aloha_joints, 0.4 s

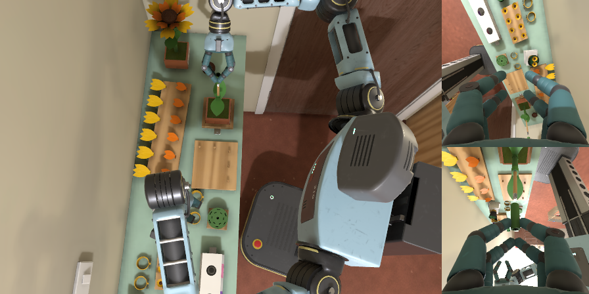R joints 121 61 -120 87 -35 85 4, 464 -235 317, -18 63 -76, -96 -28 0, 9, tips 19 -12 130, 19 13 131, -19 5 128, -19 -7 128. L joints 116 45 -87 102 -67 106 57, 426 167 391, 0 0 -100, 100 -8 0, 29, tips 19 23 131, 19 -22 131, -19 -22 131, -19 22 131. Torso joints 730. Base. Camera 288 254 1284, 9 -28 -95, -94 -33 0
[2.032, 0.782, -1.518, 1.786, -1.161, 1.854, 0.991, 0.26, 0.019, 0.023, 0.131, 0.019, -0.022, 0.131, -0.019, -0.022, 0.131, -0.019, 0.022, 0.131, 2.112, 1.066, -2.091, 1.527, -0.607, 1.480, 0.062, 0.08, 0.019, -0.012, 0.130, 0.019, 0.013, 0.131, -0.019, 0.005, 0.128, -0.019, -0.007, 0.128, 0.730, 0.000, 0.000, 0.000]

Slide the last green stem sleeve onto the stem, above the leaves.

[2.032, 0.782, -1.518, 1.786, -1.161, 1.854, 0.991, 0.26, 0.019, 0.023, 0.132, 0.019, -0.022, 0.131, -0.019, -0.022, 0.130, -0.019, 0.022, 0.131, 2.082, 1.050, -2.095, 1.500, -0.590, 1.488, 0.050, 0.00, 0.019, -0.005, 0.128, 0.019, 0.001, 0.125, -0.019, 0.001, 0.126, -0.019, -0.002, 0.126, 0.730, 0.000, 0.000, 0.000]
